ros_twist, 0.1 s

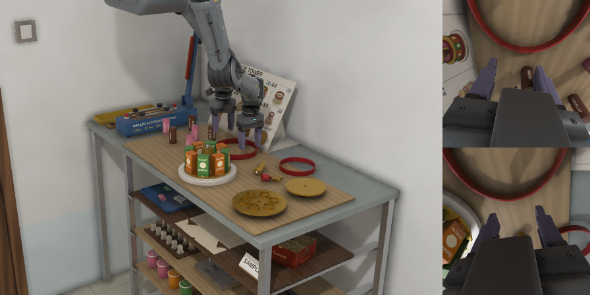R 391 -51 76, 0 0 -100, 100 -9 0, 60. L 410 151 76, 0 0 -100, -100 8 0, 60. Base. Camera -911 -1728 935, 53 76 -38, 82 -57 1

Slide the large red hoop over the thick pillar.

right_twist: {linear: {x: 0.001, y: -0.005, z: -0.035}, angular: {x: 0.00, y: 0.00, z: 0.00}}
right_gripper: {position: 0.060}
left_twist: {linear: {x: 0.000, y: 0.001, z: -0.040}, angular: {x: -0.04, y: 0.03, z: 0.00}}
left_gripper: {position: 0.060}
cmd_vel: {linear: {x: 0.000, y: 0.000}, angular: {z: 0.00}}
